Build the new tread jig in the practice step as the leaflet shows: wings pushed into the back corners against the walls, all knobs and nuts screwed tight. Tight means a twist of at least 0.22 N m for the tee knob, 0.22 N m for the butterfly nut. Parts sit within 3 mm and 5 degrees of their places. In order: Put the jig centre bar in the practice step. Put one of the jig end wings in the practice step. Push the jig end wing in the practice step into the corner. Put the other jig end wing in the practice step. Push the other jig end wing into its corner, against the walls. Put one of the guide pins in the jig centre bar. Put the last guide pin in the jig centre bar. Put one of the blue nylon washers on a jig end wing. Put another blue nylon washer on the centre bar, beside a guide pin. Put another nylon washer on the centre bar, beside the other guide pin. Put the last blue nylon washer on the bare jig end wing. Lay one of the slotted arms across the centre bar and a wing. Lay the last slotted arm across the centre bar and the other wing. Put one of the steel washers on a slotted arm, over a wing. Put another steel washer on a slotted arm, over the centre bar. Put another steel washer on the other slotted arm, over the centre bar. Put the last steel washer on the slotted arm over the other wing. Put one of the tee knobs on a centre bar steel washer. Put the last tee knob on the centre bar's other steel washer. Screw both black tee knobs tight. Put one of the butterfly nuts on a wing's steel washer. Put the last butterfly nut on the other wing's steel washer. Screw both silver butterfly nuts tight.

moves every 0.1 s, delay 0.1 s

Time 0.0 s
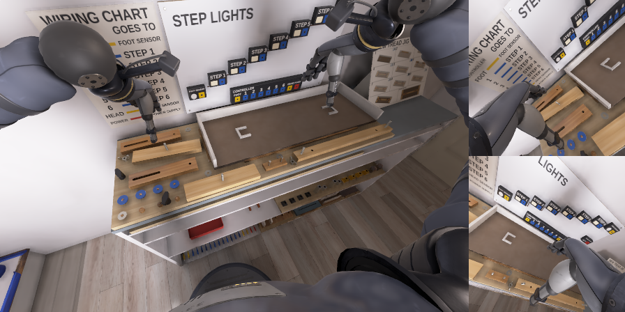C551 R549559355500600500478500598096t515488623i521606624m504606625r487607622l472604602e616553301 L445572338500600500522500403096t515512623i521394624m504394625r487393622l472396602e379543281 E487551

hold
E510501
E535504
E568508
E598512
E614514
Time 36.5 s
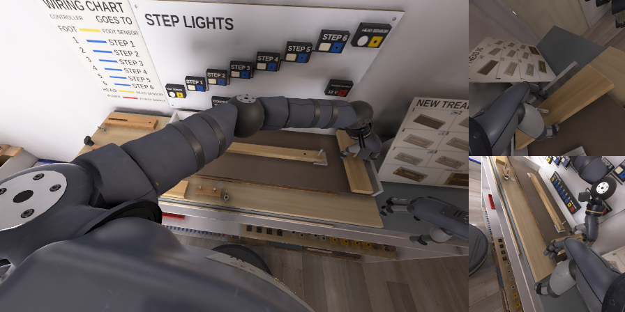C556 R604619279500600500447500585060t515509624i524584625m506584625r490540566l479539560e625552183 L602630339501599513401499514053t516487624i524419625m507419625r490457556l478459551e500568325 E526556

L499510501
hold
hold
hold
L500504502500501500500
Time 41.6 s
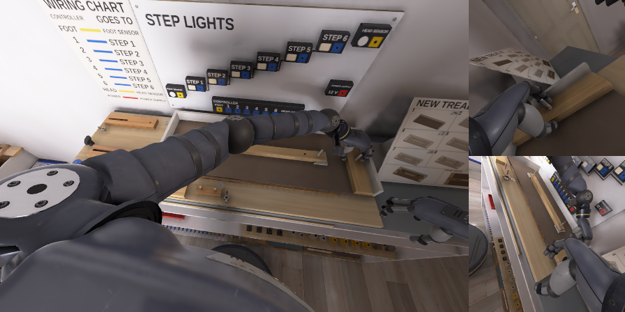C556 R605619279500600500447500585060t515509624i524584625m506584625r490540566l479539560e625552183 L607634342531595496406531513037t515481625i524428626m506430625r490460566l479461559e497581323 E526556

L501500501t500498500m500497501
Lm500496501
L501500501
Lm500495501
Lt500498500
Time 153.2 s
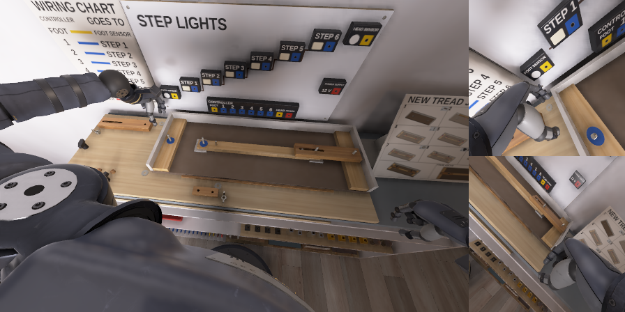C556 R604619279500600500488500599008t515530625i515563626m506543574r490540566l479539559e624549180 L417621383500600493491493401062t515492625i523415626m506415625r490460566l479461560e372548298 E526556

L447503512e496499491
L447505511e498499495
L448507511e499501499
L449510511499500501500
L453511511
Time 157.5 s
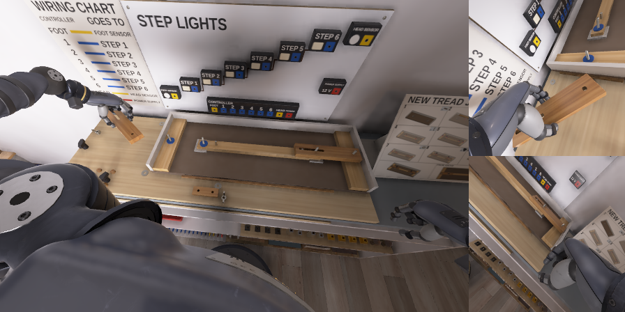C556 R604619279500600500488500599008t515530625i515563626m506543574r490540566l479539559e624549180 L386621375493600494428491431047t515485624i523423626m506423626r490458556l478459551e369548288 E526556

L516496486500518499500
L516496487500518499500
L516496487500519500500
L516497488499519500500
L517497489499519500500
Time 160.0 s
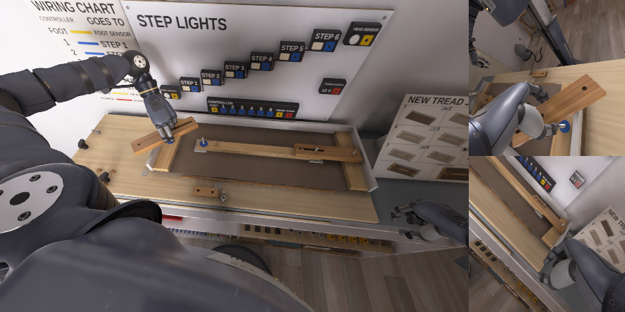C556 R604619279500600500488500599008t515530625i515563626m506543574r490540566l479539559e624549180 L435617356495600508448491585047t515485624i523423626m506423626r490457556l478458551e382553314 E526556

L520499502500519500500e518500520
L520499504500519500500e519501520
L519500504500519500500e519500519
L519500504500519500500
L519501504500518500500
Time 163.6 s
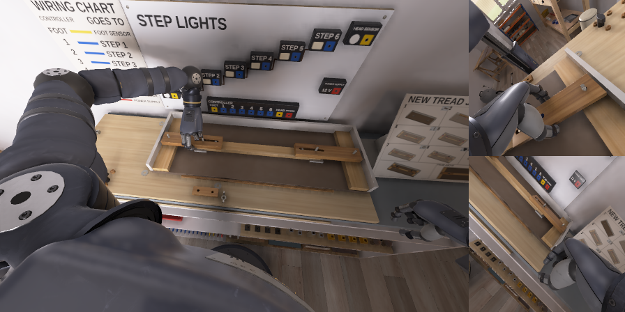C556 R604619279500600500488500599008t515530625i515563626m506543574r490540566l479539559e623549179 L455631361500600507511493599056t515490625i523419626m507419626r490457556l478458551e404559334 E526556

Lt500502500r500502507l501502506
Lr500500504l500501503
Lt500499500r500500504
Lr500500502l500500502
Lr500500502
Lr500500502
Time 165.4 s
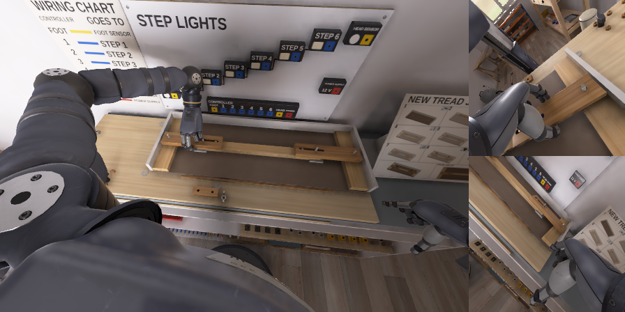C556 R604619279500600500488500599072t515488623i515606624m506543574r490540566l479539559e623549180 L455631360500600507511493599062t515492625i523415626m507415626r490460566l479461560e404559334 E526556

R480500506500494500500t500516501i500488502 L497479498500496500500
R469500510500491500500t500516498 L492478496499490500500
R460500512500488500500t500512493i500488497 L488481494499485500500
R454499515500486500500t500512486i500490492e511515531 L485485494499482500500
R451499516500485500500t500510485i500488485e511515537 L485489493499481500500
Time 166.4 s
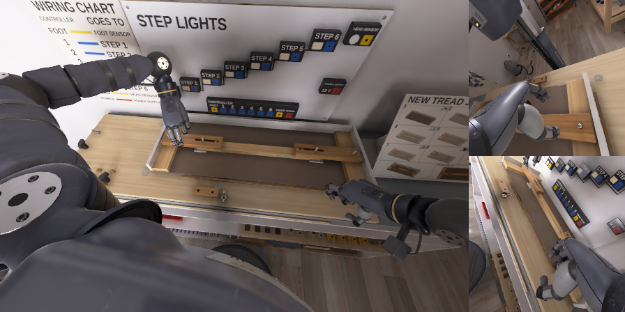C556 R565619291500600500448500585026t516519607i516575608m506543574r490540566l479539559e630564210 L444618355497600505463494593062t515492625i523415626m507415626r490460566l479461560e388554321 E526556

R450500516500485500500t501504499i501495498m500500498r500500498l500500498e491514557 L485496493500482500500
R450500516500484501500t500499500i500499500m500501500r499500500l500500501e486511558 L486497493500482499500
R450500516500484501500t500502500i500498500m500500499r500500499l500500499 L485497493499481499500
R450501516500485500500t500498501i500500501m500500501r500500501l500500501 L485497493499481499500
R450501516501485500500t500502500i500497500m500500499r500500499l500500499 L485497493500482500500
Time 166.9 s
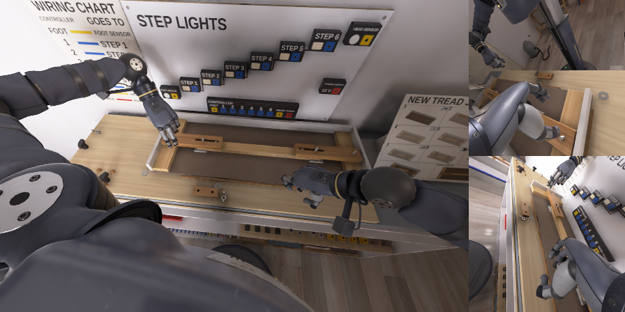C556 R538619300500600500425500566023t516521606i517573607m506544573r490540565l479539559e624572241 L436616351496600503433495574062t515492625i523415626m507415626r490460566l479461560e378552309 E526556

R450502516501484500500t501500500i500501500m500500501r500500501l500500501 L485498492500482500500
R450503516500484501500t500501500i500501500 L485498492500481499500
R450505516500485501500 L485498492500481499500
R451506516501485500500e461503540 L485498493499482499500e489498473
R451509515501485500500e460502536 L486498493499482499500
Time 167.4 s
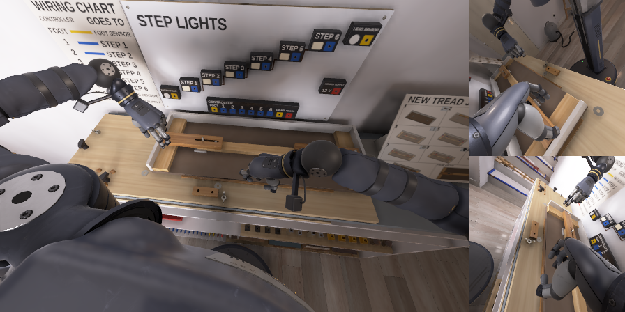C556 R511621309500600499409500542021t517522607i517572607m506543574r490540566l479539560e606577268 L427615347496600502412496547062t515492625i523415626m507415626r490460566l479461560e371549295 E526556

R452512515500485501500 L486498493500482499500
R455517514500486501500 L485499492500481500500
R460521513501488501500 L485498492500481500500
R471523509501491500500 L486498492500482500500
R482523505500494500500 L486498493500482499500
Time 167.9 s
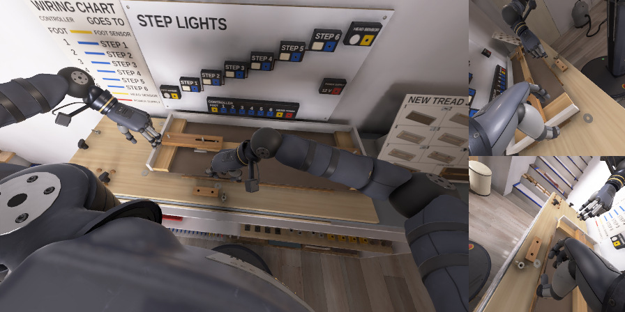C556 R486629317500600500401500516021t517522607i517572607m506543574r490540566l479539560e583580284 L420614343497600500401497514062t515492625i523415626m507415626r490460566l479461560e367547280 E526556

R492520503 L486499493500482499500
R498515501 L486499492501482500500
R500508500 L486499492501481500500
L485499492500481499500
L485500492500482499500
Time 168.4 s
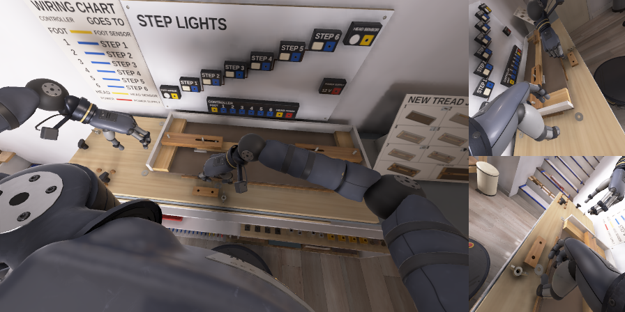C556 R481638318500600500401500511021t517522607i517572607m506543574r490540566l479539560e576585284 L412613339498600500402498479062t515492625i523415626m507415626r490460566l479461560e365544265 E526556

R501500500 L485500493500482500500e502496475
L485499493500481500500e503495475
L486499493501481500500e504495476
L486499492501482500500
L486500492500482500500
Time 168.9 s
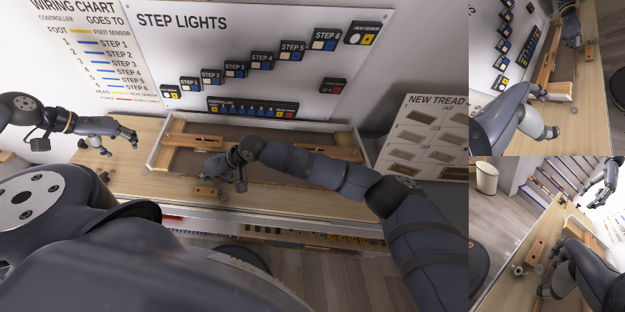C556 R481638318500600500401500511021t517522607i517572607m506543574r490540566l479539560e577585284 L404613335499600500416499446062t515492625i523415626m507415626r490460566l479461560e367541251 E526556

L486500493500482499500
L488500494501484499500
L492500496501491500500
L497500498500497501500
hold
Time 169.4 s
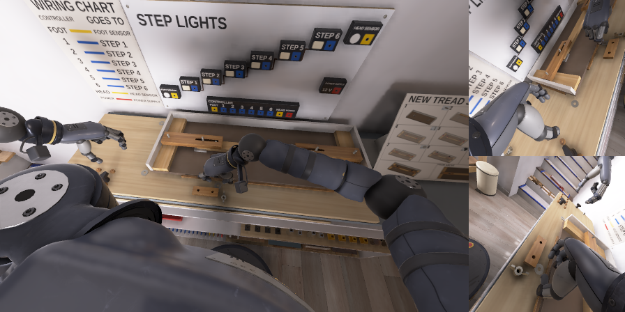C556 R481638318500600500401500511021t517522607i517572607m506543574r490540566l479539560e577585285 L397613332500600501434501425062t515492625i523415626m507415626r490460566l479461560e369537242 E526556

hold
R500505500
R499510500
R499511500
R500510500
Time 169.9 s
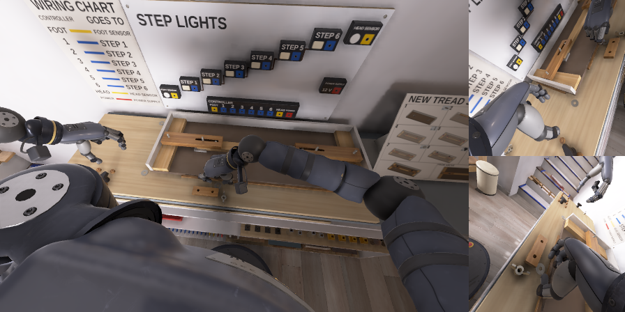C556 R481640318500600500401500511021t517522607i517572607m506543574r490540566l479539560e576586284 L397613332500600500434500425062t515492625i523415626m507415626r490460566l479461560e369536242 E526556

R500510500
R501510500
R501508500e499500499
R501506500t500504500i500496501
R500503500t501505500
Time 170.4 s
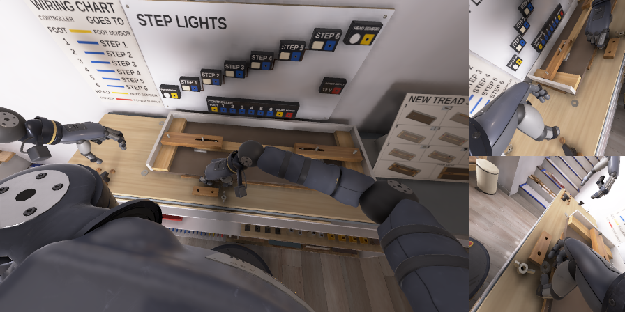C556 R481645318500600500401500511021t517522607i517572607m506543574r490540566l479539560e576588283 L397613332500600500434500425062t515492625i523415626m507415626r490460566l479461560e369537242 E526556

Ri501495501
Ri501495500
Ri501495500
Rt500501500i500495500
Rt500502500i500495500
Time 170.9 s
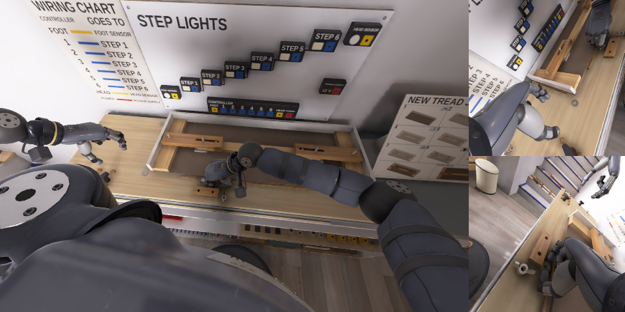C556 R481646319500600500401500511014t517527607i518567608m506543574r490540566l479539560e575589283 L397613332500600500434500425062t515492625i523415626m507415626r490460566l479461560e369537243 E526556

Rt500503500i500495500
R501501500t500503500i500495501
Rt500500499i500499500
Rt500502498i500497498m500500498r500500498l500500498
Rt501503498i501497498m500500497r500500497l501500497
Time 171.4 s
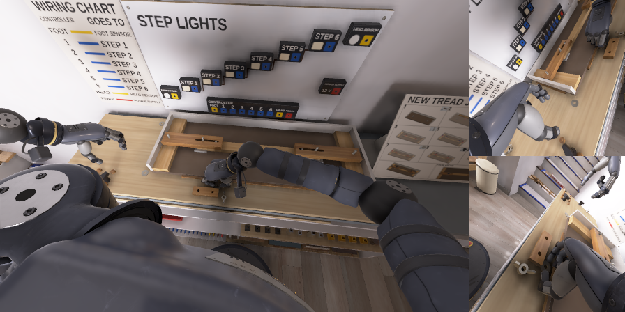C556 R481646319500600500401500511011t517528607i518563608m506543574r490540566l479539560e575589283 L397613332500600500434500425062t515492625i523415626m507415626r490460566l479461560e369537243 E526556

Rt501504499i501496499m500500497
R501500500m500500497r500500497l501501497
R501497500m500500497r500500497
R501492500m500500497l500500498
R502486500m500500497r500500497l500500498
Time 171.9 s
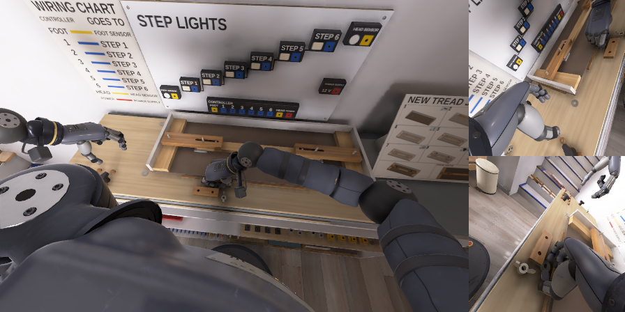C556 R481646318500600500401500511010t517529607i518563608m506544570r490540562l479540556e575588283 L397613332500600500434500425062t515492625i523415626m507415626r490460566l479461560e369537243 E526556

R504482500500501500500t500502498i500497498m500500497r500501498
R512478502500503500500t500501499l500501499
R521475504500506500500m500501500
R534476507500509500500m500500501r499501501l500500501
R544479509500512500500m500500502
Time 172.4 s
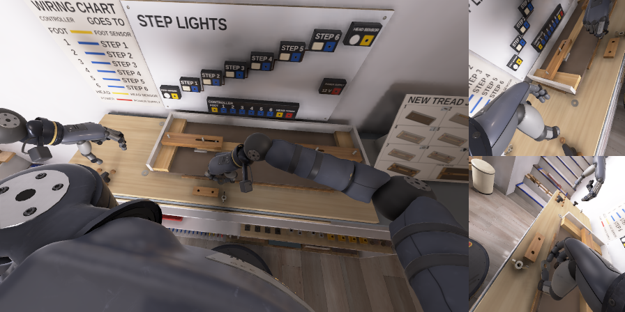C556 R486636319500600500401500516010t518529607i518563608m506544566r490541559l479541553e582584283 L397613332500600500434500425062t515492625i523415626m507415626r490460566l479461560e369537242 E526556

R549483510500514500500
R551487510500514500500e536488480
R551491511500514500500e534489478
R551493511500514500500e531491476
R552495511499514500500
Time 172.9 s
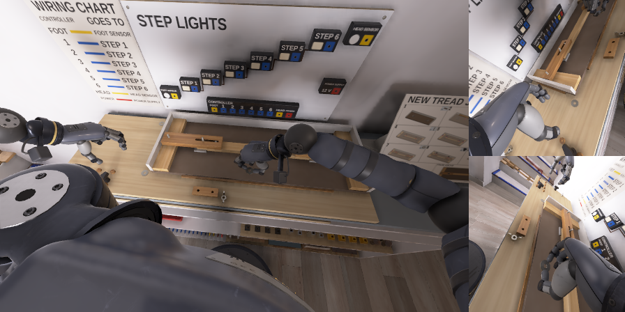C556 R512627325500600500408500540010t518529607i518563608m506544568r490541560l478540555e601577273 L397613332500600500434500425062t515492625i523415626m507415626r490460566l479461560e369537243 E526556

R553497511499515500500
R552498510500515500500
R552499510500514499500
R552500511500514499500
R552500512500515500500
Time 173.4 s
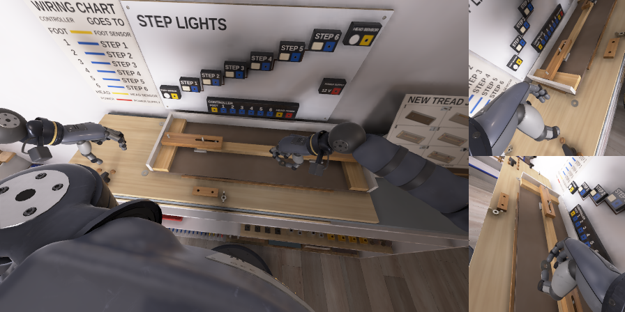C556 R540625331500600500422500563010t518529607i518563608m506544568r490541560l478540555e614575259 L397613332500600500434500425062t515492625i523415626m507415626r490460566l479461560e369537243 E526556

R552500511500515500500e514493480
R552500510500514500500e512492482
R552499510500514499500
R553500511500515499500
R553500511500515500500
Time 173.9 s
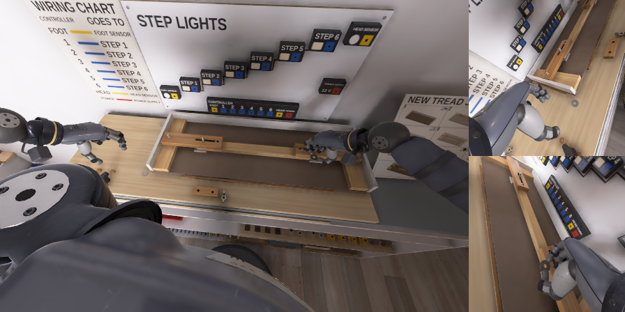C556 R568625337500600500442500582010t518529607i518563608m506544568r490541560l478540555e621572248 L397613332500600500434500425062t515492625i523415626m507415626r490460566l479461560e369537243 E526556

R552500511500514500500
R550500511500514500500
R548500510500514499500
R541500508500511499500
R532500507501509499500e502495499
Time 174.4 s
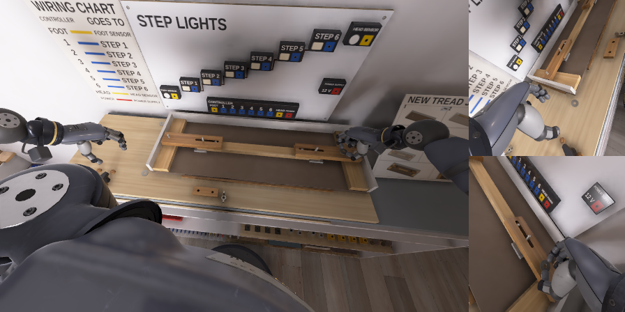C556 R596625342500600500466500594010t518529607i518563608m506544568r490541560l478540555e624571244 L397613332500600500434500425062t515492625i523415626m507415626r490460566l479461560e369537243 E526556

R521502504501506500500
R513502503500504500500
R507502501
hold
hold
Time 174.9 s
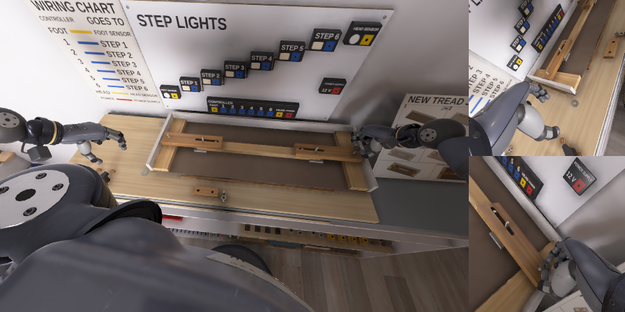C556 R607626345500600500476500597010t518529607i518563608m506544568r490541560l478540555e624569244 L397613332500600500434500425062t515492625i523415626m507415626r490460566l479461560e369537242 E526556

hold
R500502500
R501503499
R501504499
R500504500
R500504500
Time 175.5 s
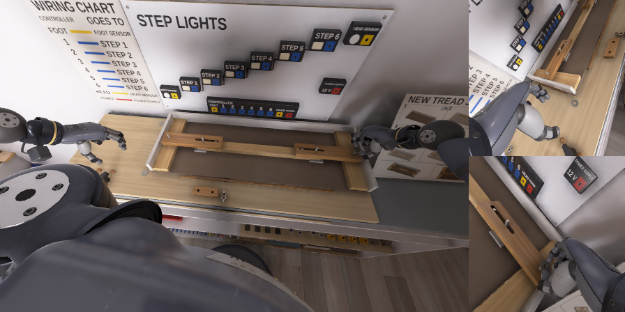C556 R607627345500600500476500597010t518529607i518563608m506544568r490541560l478540555e624570243 L397613332500600500434500425062t515492625i523415626m507415626r490460566l479461560e369537242 E526556

R500504500
hold
hold
hold
R500503500
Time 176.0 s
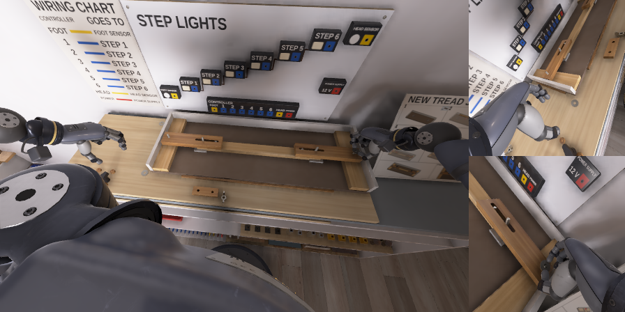C556 R607629345500600500476500597010t518529607i518563608m506544568r490541560l478540555e624571243 L397613332500600500434500425062t515492625i523415626m507415626r490460566l479461560e369537242 E526556

R500507500
R500507500
R500505500t499501499
Rt500501500i500499500
Rt500499500i500501500
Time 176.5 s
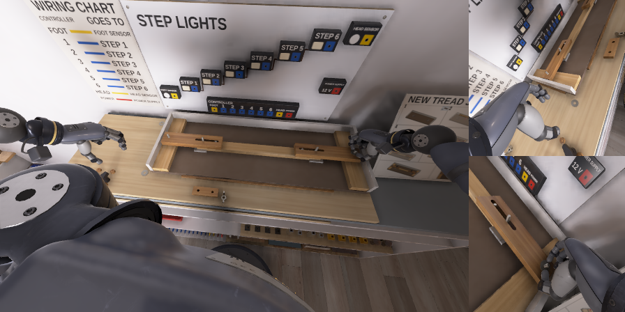C556 R607631345500600500476500597010t517529607i518563608m506544568r490541560l478540555e623572244 L397613332500600500434500425062t515492625i523415626m507415626r490460566l479461560e369537242 E526556

Rt500498500i500502500
Rt500496501i500504500
Rt499493500i499508500m500500502r500500502l500500502
Ri499507500m500500504
Rm500500505r500500503
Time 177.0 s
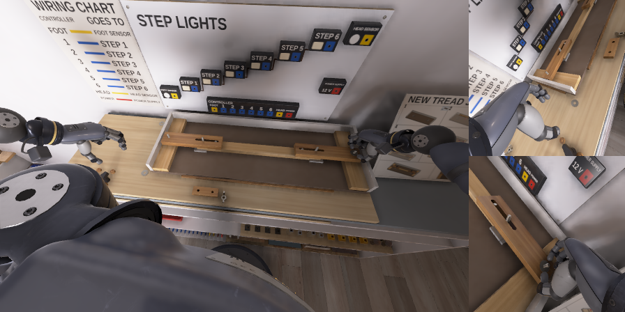C556 R607631345500600500476500597018t517523607i517569608m506544569r490541561l478540555e623572244 L397613332500600500434500425062t515492625i523415626m507415626r490460566l479461560e369537242 E526556

Rm500500504l500500502
Rr500500502
Rr500500502
Rm500500501l501500501
hold
Rr500499501
Rl500499501
R500499500r500499501 L499500500t500497500i500504500m500504500
R500490500 L491500499t500489500i500511500m500512500
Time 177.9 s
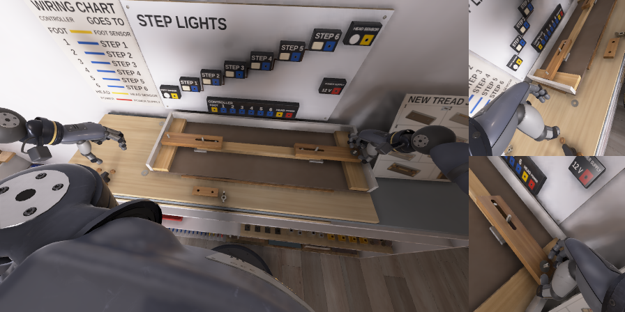C556 R607631345500600500476500597022t517521607i517572608m506544574r490540566l478540559e623572244 L397613332500600500434500425061t515492625i523415626m507415626r490460566l479461560e369537242 E526556

R500481497 L480500497500501500500i500511500m500512500
R499476486500501500500 L468500494t500490500i500505500m500506500
R498478472l501500500 L459501493500502500500t500497500i500504500m500503500
R497484458500502500500 L453502492t500501500i500502500
R497491450500502500500 L450503492500502500500t500496499i500505499m500505499r500500499l500500499
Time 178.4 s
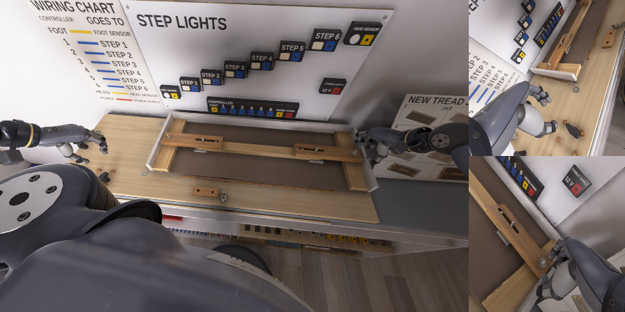C556 R607622336500600500477500597022t517521607i517572608m506544574r490540566l479539559e626568237 L382614330500600500432500426039t515480625i523426626m507426626r490460566l479461560e370541239 E526556

R497496447500502500500e509488450 L449505492500502500500t500498500i500501500m500501500r499500500l500501500
R496498446500502501500e506485449 L449508492500502500500r499500500
R495499446499502501500 L450512492499502500500r500500501l500500501
R496499447499502500500 L451515493499503501500
R497499448499502500500 L455520494
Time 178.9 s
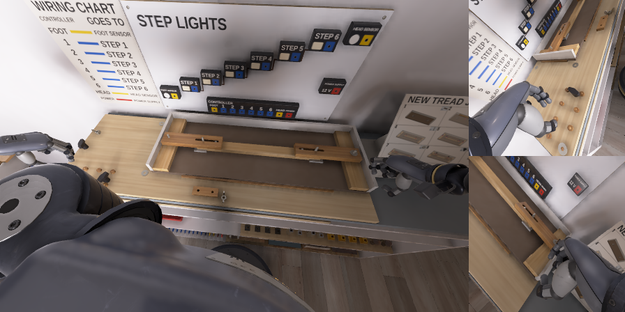C556 R604620308500600501481500598022t517521607i517572608m506544574r490540566l479539559e631562210 L354618325501600500430501429036t515479625i523428626m507428626r490460566l479461560e368549242 E526556

R497500450 L460524494500501501500
R497500458500501501500 L472526495500501500500
R498500467500501501500 L484525498
R499501476499501500500 L492521500
R499501483 L497515500
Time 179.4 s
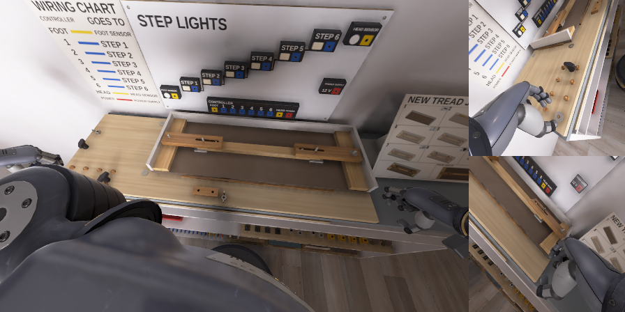C556 R603619285500600501484499599022t517521607i517572608m506544574r490540566l479539559e627553187 L339631323501600500428501431036t515479625i523428626m507428626r490460567l479461560e367559252 E526556

R499501491 L500508500
L500502500500500501500
L500500500
hold
L500501500
L501505500
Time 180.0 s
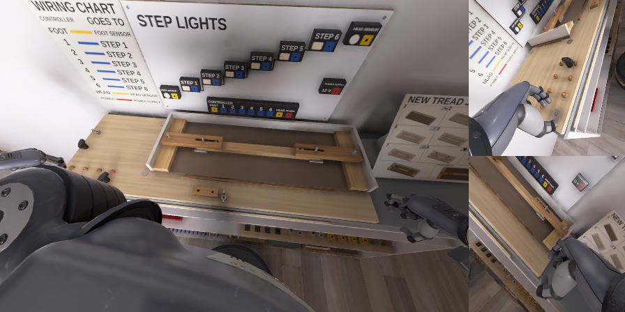C556 R603620282500600500484500599022t517521607i517572608m506544574r490540566l479539559e625551183 L338634323500600500428500431036t515479625i523428626m507428626r490460567l479461560e367561253 E526556

L501509500
L500513500
L500514500
L500511500
L500507499t500494500i500505500m500505500
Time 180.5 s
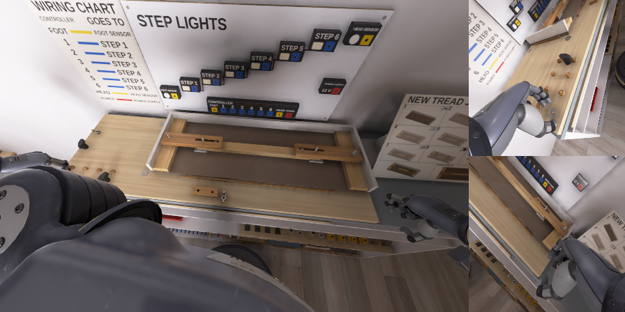C556 R603619282500600500484500599022t517521607i517572608m506544574r490540566l479539559e625551183 L339639323500600500428500430036t515479625i523428626m507428626r490460567l479461560e367564254 E526556

L500504499i500506500m500506500
Lt500493500i500506500m500506500
L500501500t500494500i500506500m500506500
Lt500494500i500506500m500506500
Lt500494500i500506500m500506500
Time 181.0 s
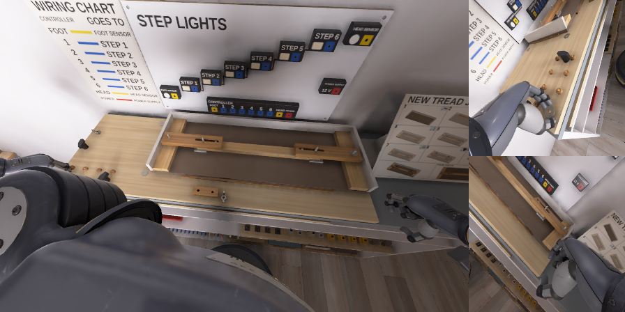C556 R603619282500600500484500599022t517521607i517572608m506544574r490540566l479539559e625551183 L338641323500600500428500430022t515472625i524435626m507435626r490460567l479461560e367565254 E526556

Lt500497499i500502499m500502499
Lt500492498i500503499m499503498r500500499l500500499
L500501500t500488496i499504498m499505497r500500497l500500497
L500499500t501485495i499506498m499507497l501500497
L501493501t501486496r500500497
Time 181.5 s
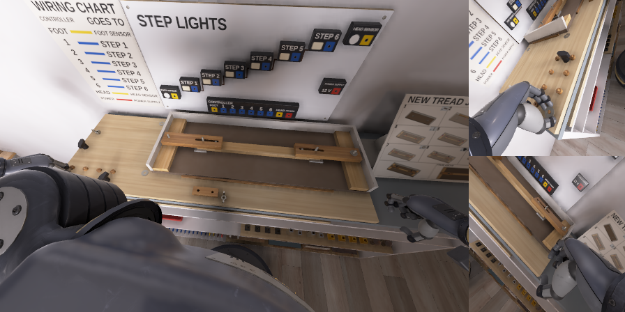C556 R603619282500600500484500599022t517521607i517572608m506544574r490540566l479539559e625551183 L338641323500600500428500430019t515471625i524438625m506437626r490460565l478461559e367565254 E526556

L502485501r500500497l501499497
L508477503r500500497e498484493
L516473506i499504499r500500497
L529473511t500488497r500500497l500500498
L540475514
